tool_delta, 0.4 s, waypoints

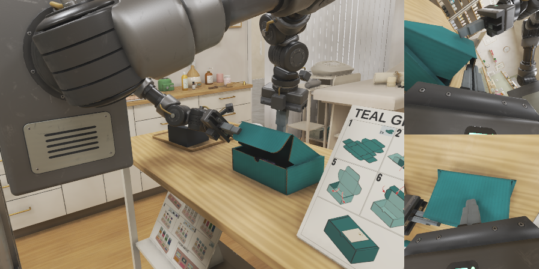R 205 241 855, -1 97 23, 80 15 -58, 0. L 91 254 895, 54 0 -84, -57 -73 -37, 2. Base. Camera 1271, -1 28 96, 100 5 0

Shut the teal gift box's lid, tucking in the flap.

R500500500500500500501 L502512500500500464498 B500500500
